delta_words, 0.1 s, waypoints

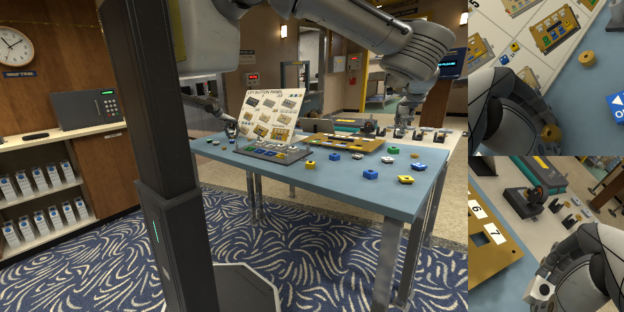R 656 256 891, 0 100 -1, 44 1 90, 25, tips 15 30 134, 26 71 135, 7 71 135, -11 45 63. L -41 329 1318, 0 100 0, -98 0 -21, 17, tips 16 -33 134, 25 -67 135, 8 -66 135, -11 -46 60. Base. Camera 1196, -3 33 94, 100 9 0

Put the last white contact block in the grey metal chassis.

R left 59 up 19 away 19 tipaway 1 ccw 1 close 14t501520494i499490497m499490497r500500499 L away 1 close 14t498481494i498510496m499508497r500501501 B500500500
